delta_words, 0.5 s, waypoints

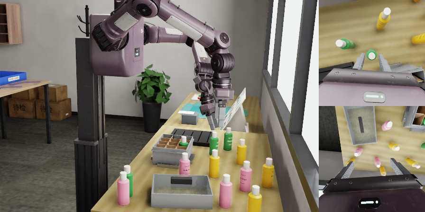R 225 330 1226, 0 100 0, 5 0 100, 110. L 280 476 1634, 29 94 -17, -50 0 -87, 42. Base. Camera 624, 0 23 97, 100 -2 0

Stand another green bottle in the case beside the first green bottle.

R right 0 L down 24 near 1 tipaway 0 B500500500
